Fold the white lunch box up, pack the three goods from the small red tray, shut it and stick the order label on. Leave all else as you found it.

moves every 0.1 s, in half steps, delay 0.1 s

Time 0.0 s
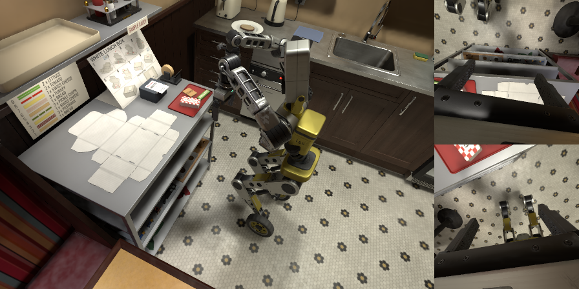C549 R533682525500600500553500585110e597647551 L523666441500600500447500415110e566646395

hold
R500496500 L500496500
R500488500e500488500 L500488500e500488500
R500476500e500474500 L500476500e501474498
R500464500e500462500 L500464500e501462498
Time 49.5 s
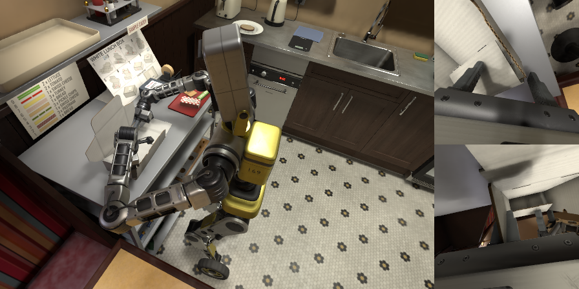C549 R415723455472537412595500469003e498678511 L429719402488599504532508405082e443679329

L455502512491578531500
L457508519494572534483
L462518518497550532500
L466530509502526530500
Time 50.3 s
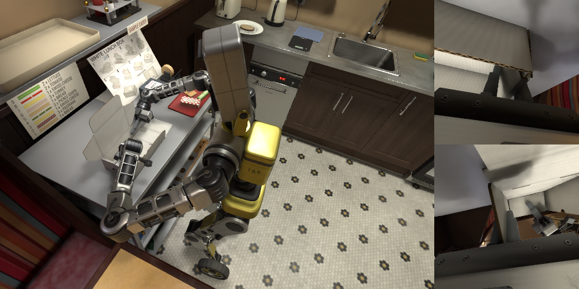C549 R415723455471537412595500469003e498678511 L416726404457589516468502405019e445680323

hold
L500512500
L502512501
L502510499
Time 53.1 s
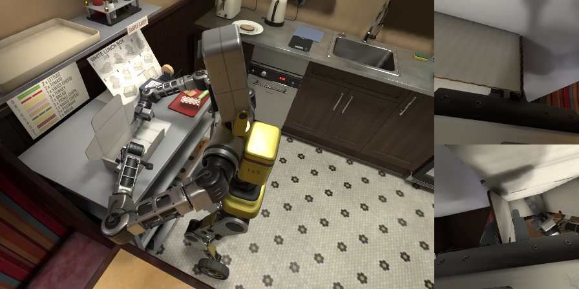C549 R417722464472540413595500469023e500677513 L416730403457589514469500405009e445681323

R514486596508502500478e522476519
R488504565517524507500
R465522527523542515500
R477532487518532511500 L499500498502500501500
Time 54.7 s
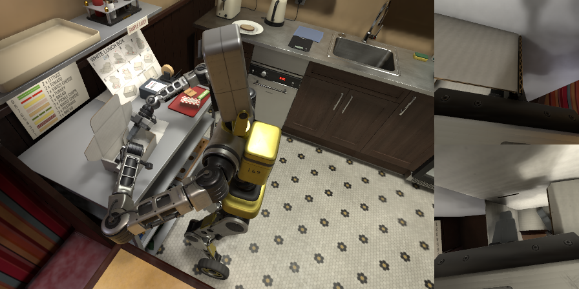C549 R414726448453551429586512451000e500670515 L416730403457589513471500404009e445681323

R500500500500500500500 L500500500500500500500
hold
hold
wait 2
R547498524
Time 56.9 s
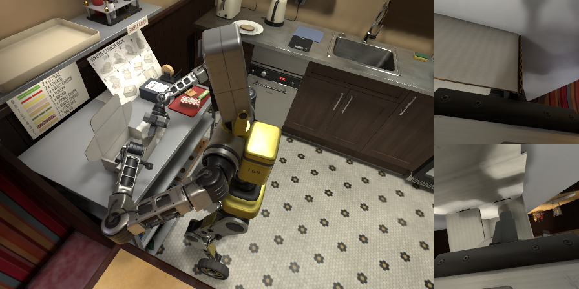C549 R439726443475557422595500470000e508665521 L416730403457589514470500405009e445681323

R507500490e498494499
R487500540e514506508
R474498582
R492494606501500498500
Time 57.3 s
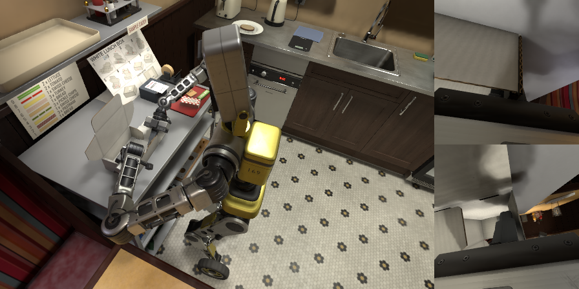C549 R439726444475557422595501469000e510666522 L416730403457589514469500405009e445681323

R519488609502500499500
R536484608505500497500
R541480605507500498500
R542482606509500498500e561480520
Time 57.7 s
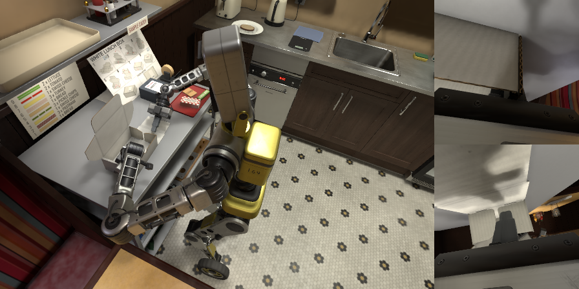C549 R443723468475559423595500469000e524664528 L416730403457589514469500405009e445681323

R542488608509500496500e550480514
R542496608509498496500
R538500598509498496500
R524500561507500498500
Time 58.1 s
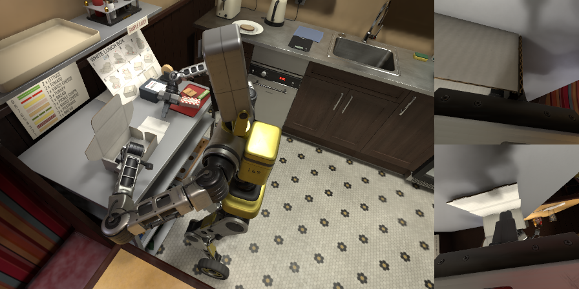C549 R453721491477565427595500470000e534661530 L416730403457589514470500405009e445681323

R507500521
R499502502
R498502499
L498502499502500501500
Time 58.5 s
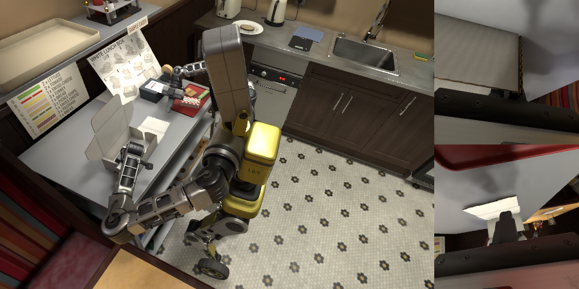C549 R455721496477566429595500469000e535661530 L416730403457589514470500405009e445681323

R499512498502500499500 L498502499509500498500
R499522498504500499500 L498502499518500495500
R499526496504500499500 L499502498523500494500
R498526493505500497500 L499500498522500496500
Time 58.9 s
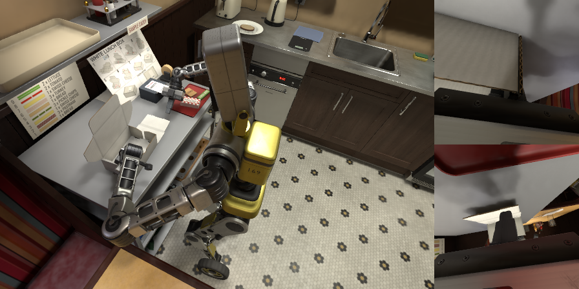C549 R454723496477568430595500469000e535662530 L416730403459589519470507405009e447681320

R489518472 L499500498515500498500
R481506449501500502500 L498502499504500501500
R479486444504498509500 L499502502491500504500
R476468454507494519500 L499502502484500506500
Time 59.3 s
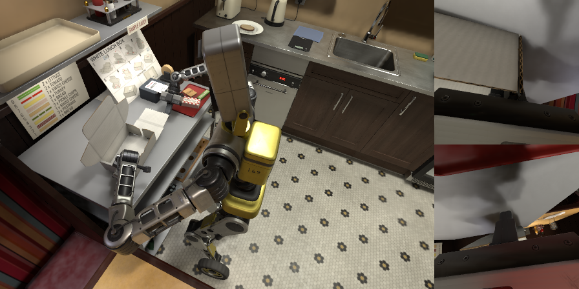C549 R452727489478569431595501470000e532663530 L416730402461588528470517406009e449682316

R474446459518486532500e504474501 L499502502483500508500e490500514
R476432454529476544510e506464500 L502502509488502507500
R476432454542466549509e501466498 L502502509493502504500e490498520
R475442455550460550516e490470497 L504502509495504503500
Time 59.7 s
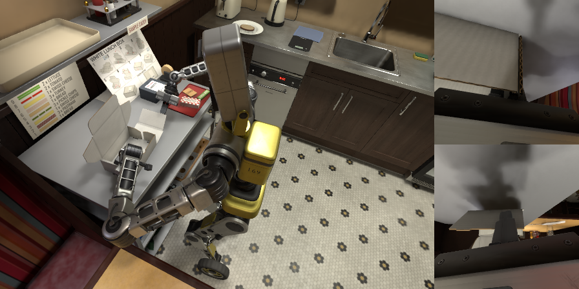C549 R447715479467573440594530485009e532656530 L416730402458589515471502404009e446681323

R477452456557452549500e474458490 L501502504
R477464456566448546522e459454484
R474474459572444537500
R469480462575444530520
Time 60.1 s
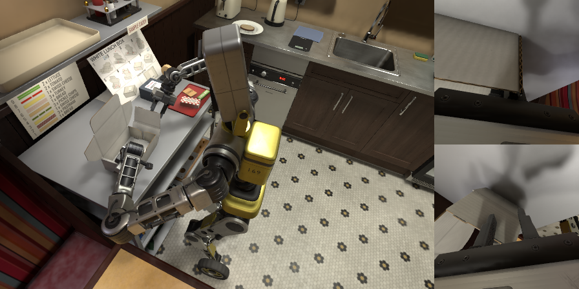C549 R443706471459581459578555530044e527649528 L416730403457589514470500405009e445681323

R467486463577444522500
R463490462577446516516e410438437
R462500460573456506500
R462512458563468499500
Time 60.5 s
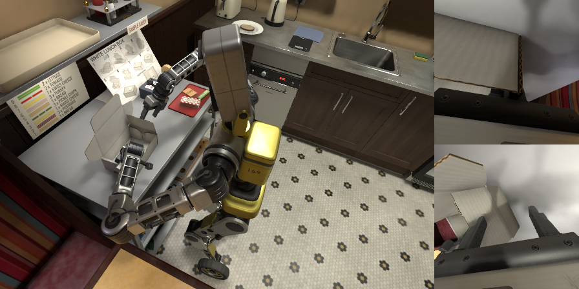C549 R434703462455589494541527587080e505635513 L416730403457589514470500405009e445681323

R469534462543482496500
R480552469522494496500
R488564482509500498500
R494566492502500499470
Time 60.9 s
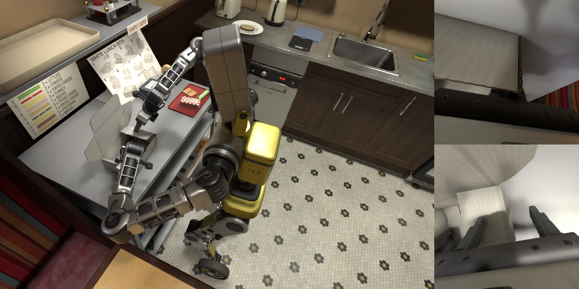C549 R429709454456589513530501595080e493633502 L416730403458590513470500404009e445681324

R497564495
R500558494
R503552503
R506544508500500500460
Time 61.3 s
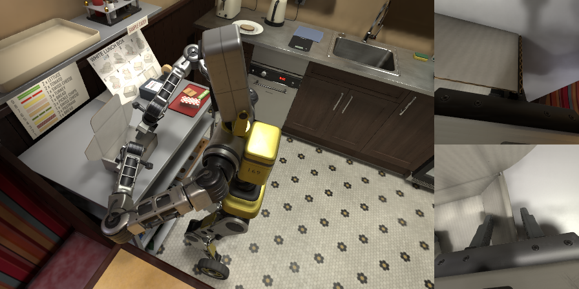C549 R428723452456589514530500595050e487642499 L416730403458590514470500405009e445681324

R506528508500500500460
R505514510501502498483
hold
R504514507505502495500
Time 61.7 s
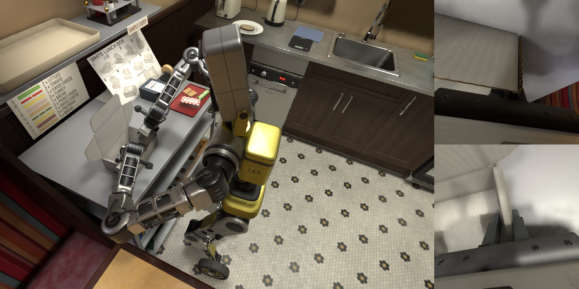C549 R428726453455589511530503595020e488643500 L416730403459590513470500405009e445681324

hold
R505512505
R505510505e493492488
Re493492488
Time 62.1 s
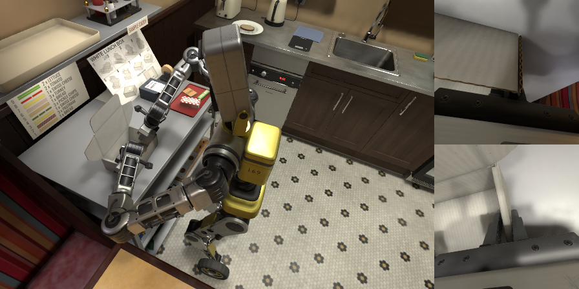C549 R429726453455589511530503595018e488643500 L416730403459590513470500405009e445681324

R505514505
R505520505
R505526505
R505532505
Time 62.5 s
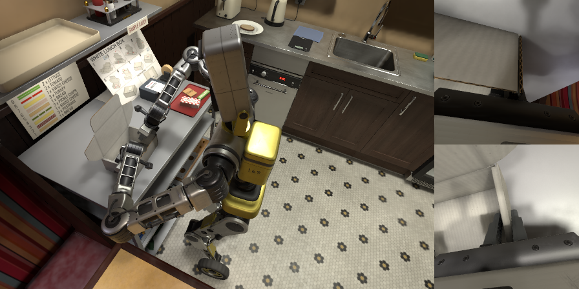C549 R429726453455589511530503595018e487642500 L416730403459590513470500405009e445681324

R505538505
R505546505
R505554505
R505558505502502494497
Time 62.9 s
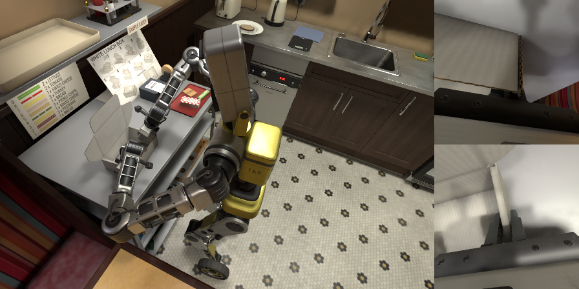C549 R429726453454588513530501595014e487643499 L417730403459591512471500404009e445681324

R502552501500500494503
R498500501500500500500 L498502501500500500500
hold
hold
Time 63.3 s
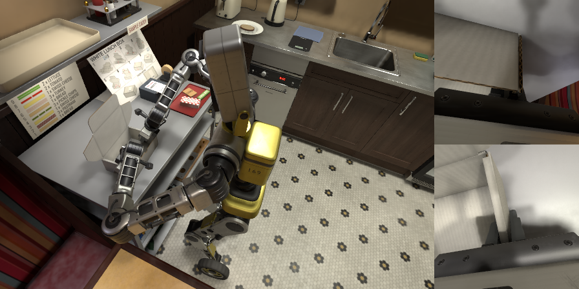C549 R429730453457590513530501596014e486644499 L416730403459590513470500405009e445681324

hold
hold
R502516501502502501500 L498502499499500502500
R504528501502502499500 L498502499501500504500
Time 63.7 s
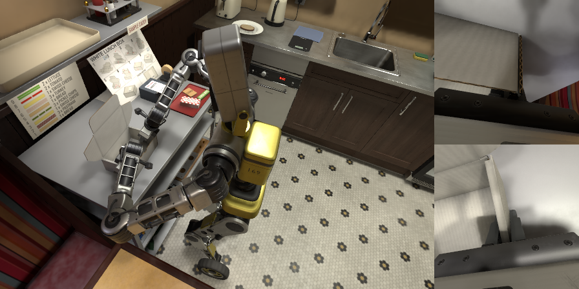C549 R429730453456589513530501595014e486645499 L416730403459590513470500405009e445681324

R505530504
L498502501501500504500
hold
hold
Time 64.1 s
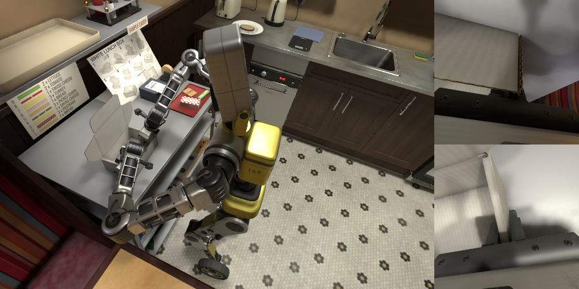C549 R429731453458590513530500595014e486645498 L416730403458590513470500405009e445681324

L498502501500500500500
hold
hold
hold
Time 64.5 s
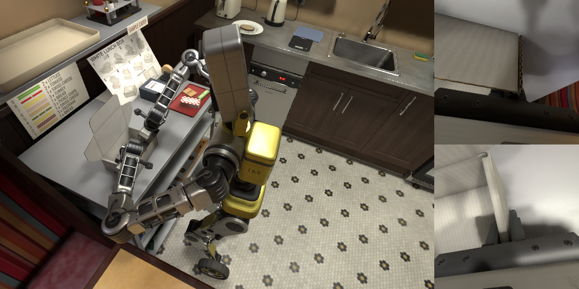C549 R429731453458590513530500595014e486645498 L416730403459590513470500405009e445681324

R501512504503500505487 L498500501499500502521
R501500504 L498492501501500502500
R499498502 L496442499501500504500
L493394494502498501500
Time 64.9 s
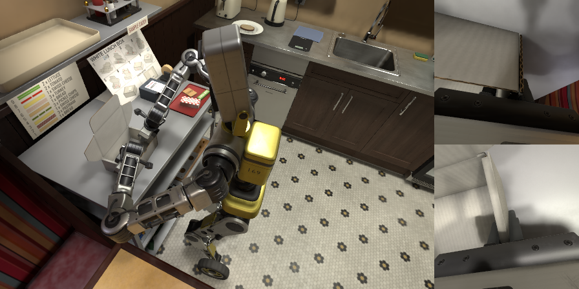C549 R429731454458590513530500595009e486645499 L416729403458590513470500405030e445679324

L487394486511486484500
L482426476521470462500
L474456466529456442500
L470472460537448429500e513492470
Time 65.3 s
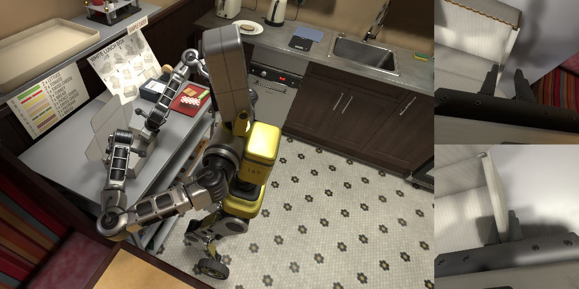C549 R429730454457589514530500595009e486645499 L413709399473595518486514402030e445673320

L467482457540442426500
L466482459540442426500
L462486466540444424500
L453488474540444426500
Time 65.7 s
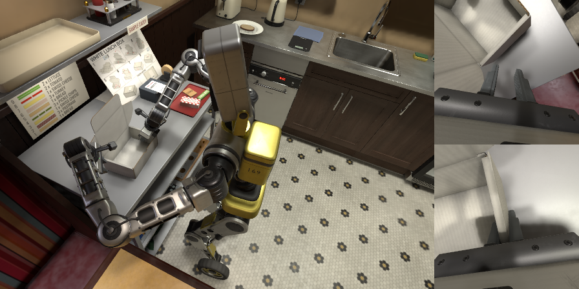C549 R429730454457589514530500595009e486645499 L406704390513589543541534415030e447674316

L442494492536448431500
L431498507533452437500
L433502516529456444500
L443502517524464453500
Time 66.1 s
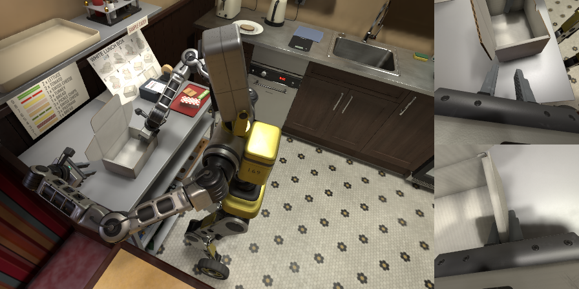C549 R429730454457589514530500595009e486644499 L393703389531562572583520448030e443677327

R500500500 L449502517520468460500
L460502522518472466500
L490502541510482480500
L518502559
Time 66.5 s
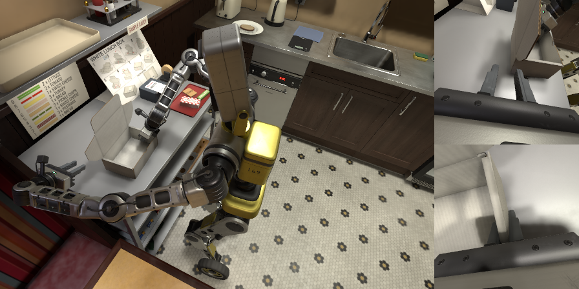C549 R429730454457589514530500595009e486644499 L384703394528541587595500469030e441678337

L541500553500500500509
L561500528e530536432
L567502519500500500524
L565504543
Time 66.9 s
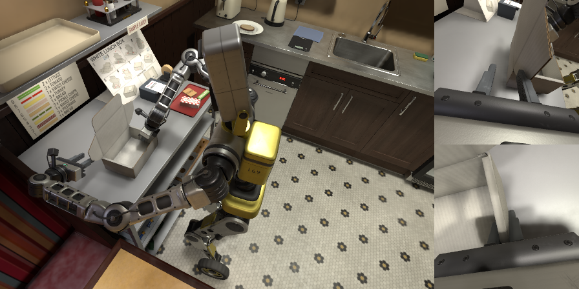C549 R429730454456589513530500596009e487645499 L394703402527541587595500470052e446685326

L545500569500502500500
L521500581500506500500
L505500568500508500460
L500502537500504500460
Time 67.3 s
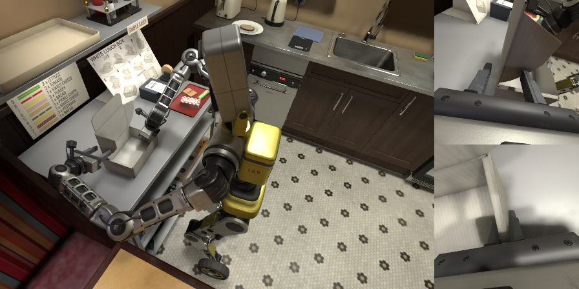C549 R429730454457589514531500595009e486645499 L401703416530541586594499467054e445687332

L497502510500500500460
L498500499500498500484
hold
hold
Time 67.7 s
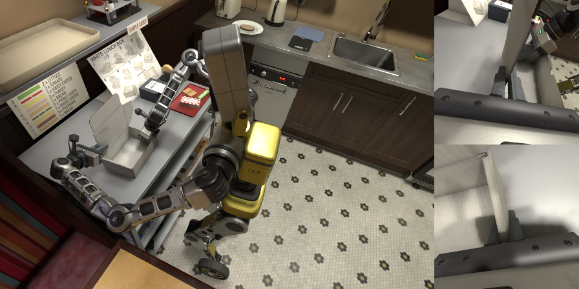C549 R429730454457589514531500595009e486645499 L401703419531541586594499466007e445687332

hold
hold
R500502500501500502521
hold
hold
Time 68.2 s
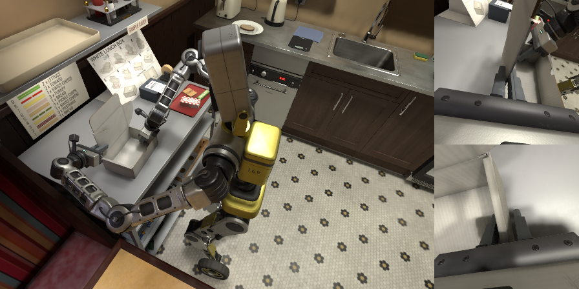C549 R429730454456589514531500595030e486644499 L401703419531541586594499466006e445687332

R500504500 L500500500500500500500
R502480501500500500500
R502434499
R502392499
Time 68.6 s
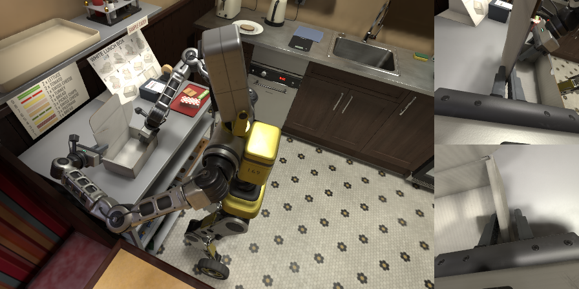C549 R429724454457589514531500595030e488641500 L401703419531541586594499466006e445687332

R507378498
R512396510496502484500e532460518
R525432530487502452500e522498525
R538464557480500438500
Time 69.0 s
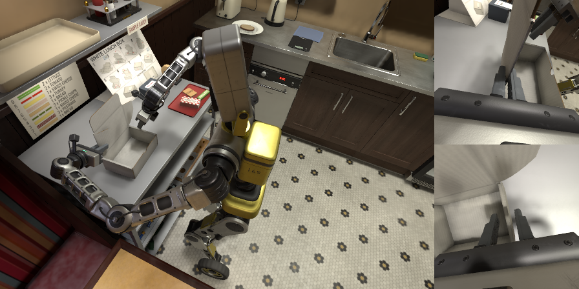C549 R433702456470595511531499595030e494633504 L401703419531541586594500466006e445687332

R547492590484498456500
R555508612493498479540
R569520615499496496540
R575522609501494502540
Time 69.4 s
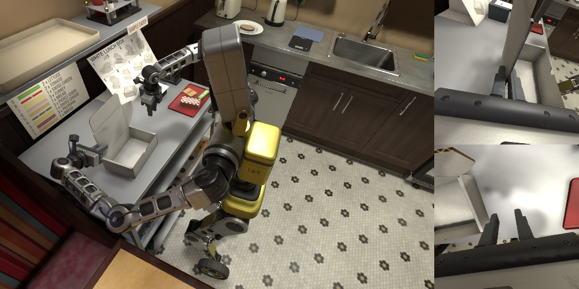C549 R445703478490599503529500596060e509638517 L401703419531541586594499466006e445687332

R578522606501494502520e613528562
R580524604501494502500e617530548
R580524604501494504500
R580524606503494505500
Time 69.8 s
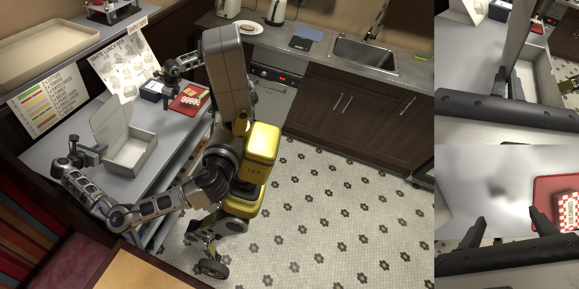C549 R462707500486599503524500597080e535646529 L401703419531541586594499467006e445687332

R580522606503494503500
R580522606501492502500
R580522606501492502500
R564520587503496503500
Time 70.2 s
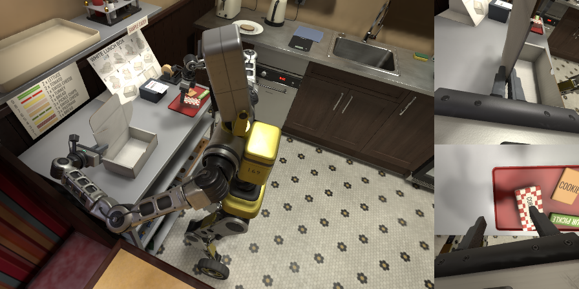C549 R479712523483599503519500598080e560659529 L401703419531541586594499466006e445687332

R533510545
hold
R498500499
R500500500500500500500
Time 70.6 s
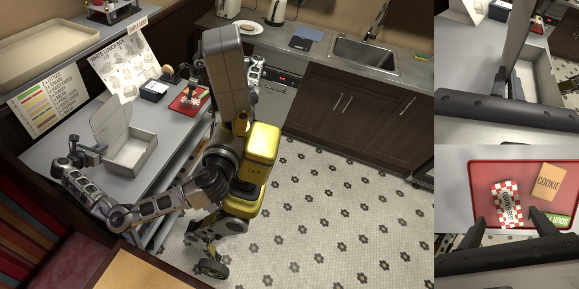C549 R483713529482598504518499598080e565661528 L401703419531541586594499467006e445687332

R500500500
hold
hold
R498542501
R499580504
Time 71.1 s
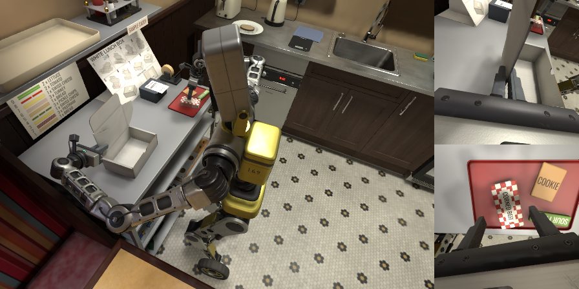C549 R483714529482598504518499598080e565661528 L401703419531541586594499466006e445687332

R499580504 L499500502
R500556500500502500496
R500530500
R500510500500500500496
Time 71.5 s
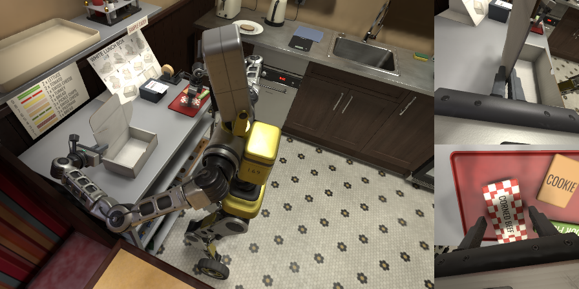C549 R483728529483598504519499598076e564661529 L401703419531541586594499466006e445687333

hold
R500500500500500500496
hold
R500500500500500500496
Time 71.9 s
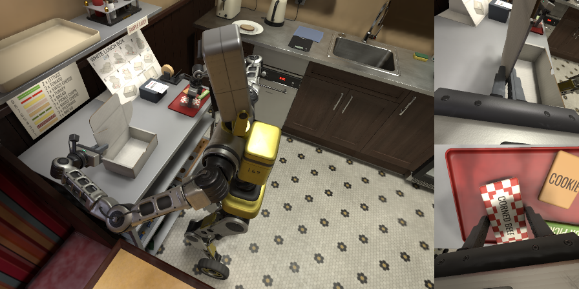C549 R483730529483598504519500598068e563661529 L401703419531541586594499466006e445687333

hold
R500500500500500500496
hold
R500500500500500500496
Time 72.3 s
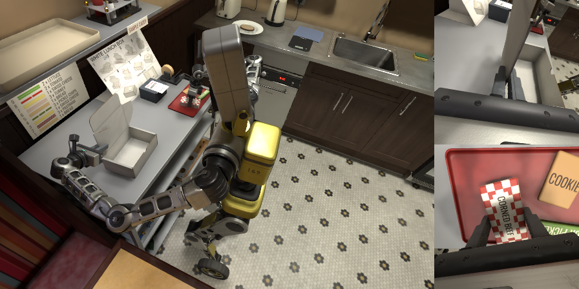C549 R483730529483598504519499598060e563661529 L401703419531541586594499466006e445687333

hold
R500500500500500500496
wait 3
R500452500
R496412493
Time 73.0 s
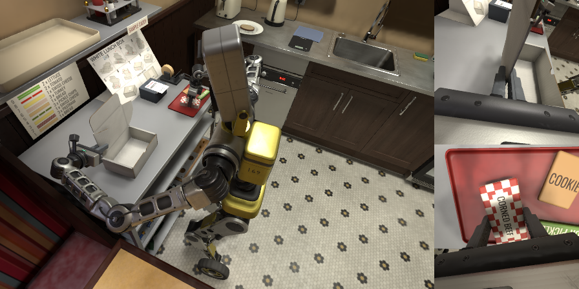C549 R483729529483598504519500598058e564661528 L401703419531541586594499466006e445687333

R469420456500502500500
R438452418500504500500
R418468400500506500500e397456512
R418472395500506500500e389448503
